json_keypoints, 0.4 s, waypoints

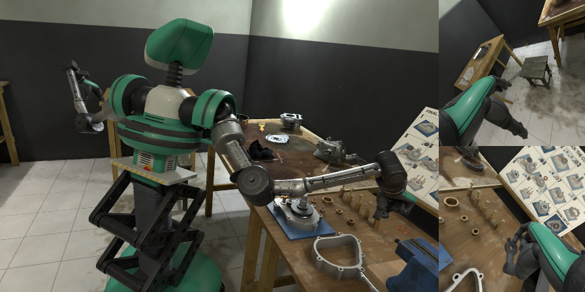R 105 -770 109, 0 -1 -100, 90 -44 1, 15, tips 17 26 106, 18 67 108, 7 45 64, -10 41 58, -22 41 52. L 242 677 168, 0 0 -100, -100 0 0, 96, tips 15 12 123, 21 -106 124, 4 -106 125, -13 -107 122, -28 -104 102. Base. Camera -710 -660 581, 81 44 -39, 50 -86 6
{"right": {"points": [105.2, -768.9, 228.5, 89.7, -762.7, 108.4, 120.8, -777.8, 108.6], "thumb": [17.4, 26.1, 106.3], "index": [17.7, 66.8, 107.8], "middle": [6.5, 44.8, 64.4], "ring": [-10.4, 41.5, 57.7], "little": [-21.6, 40.9, 52.4]}, "left": {"points": [241.2, 677.0, 288.5, 183.6, 676.7, 168.3, 299.6, 676.9, 168.7], "thumb": [15.0, 12.0, 123.1], "index": [21.1, -105.7, 124.2], "middle": [4.0, -106.2, 125.3], "ring": [-12.6, -106.9, 121.5], "little": [-28.1, -104.4, 102.2]}, "base": [0.0, 0.0, 0.000]}

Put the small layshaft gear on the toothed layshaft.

{"right": {"points": [105.5, -611.8, 239.0, 90.5, -611.9, 118.9, 121.4, -612.4, 119.1], "thumb": [17.7, 28.0, 105.4], "index": [18.3, 62.4, 106.3], "ring": [-10.6, 41.7, 57.4], "little": [-21.2, 40.9, 52.3]}, "left": {"points": [241.0, 677.5, 288.0, 183.3, 677.1, 167.9, 299.3, 677.3, 168.2]}}
